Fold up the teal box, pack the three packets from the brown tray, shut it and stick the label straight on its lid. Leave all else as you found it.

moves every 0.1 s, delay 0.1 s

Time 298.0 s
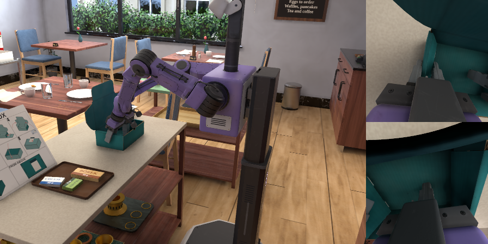C522 R424685655498600496533505594000e498596679 L408677619461591513533501594027e461565566

hold
L499505497
L499505497
L499506497498500501496
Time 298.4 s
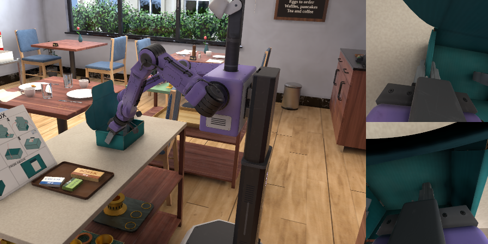C522 R424685655498600495533505594000e498596679 L407678618452586514534504594013e467562575

L499509497
L499512497
L499515497
L499517497498500500504
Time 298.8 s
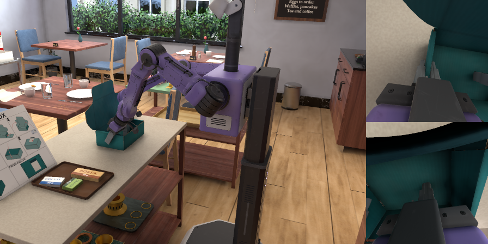C522 R424685655497600495533505594000e498596679 L407678618451586514534504594014e467562576

L499519497
L499521497
L499521497
R497502501500500500510 L497500500500500500500
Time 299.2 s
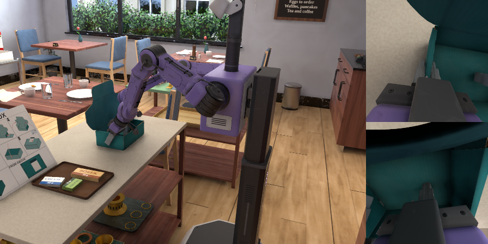C522 R424685655497600496533505594000e498596679 L407679618451586514534504594014e467563577

R497502501500500500505
hold
hold
hold
